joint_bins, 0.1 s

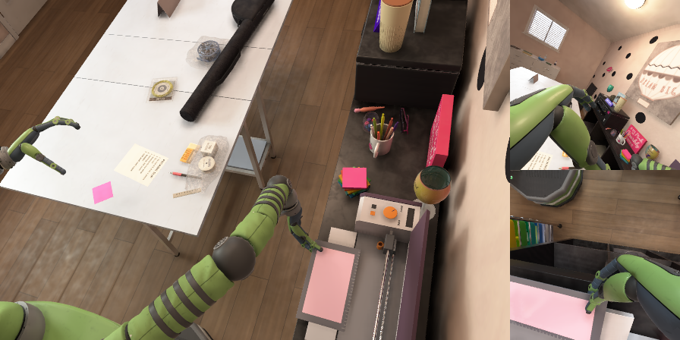R joints 34 65 22 66 104 -76 132, 592 -609 45, -43 -83 -35, 8 35 -93, 0, tips 16 34 146, 24 47 144, 8 46 143. L joints -5 -1 -1 133 -64 -33 94, 547 79 498, 21 -89 -39, -96 -12 -24, 118, tips 15 27 141, 23 -110 144, 6 -110 144. Torso joints 510. Camera 136 -763 1326, 46 30 -84, 30 -94 -17

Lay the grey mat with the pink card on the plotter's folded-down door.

128 129 128 127 128 128 128 0 128 128 128 128 128 128 128 128 128 128 128 128 128 128 128 128 255 128 128 128 128 128 128 128 128 128 128
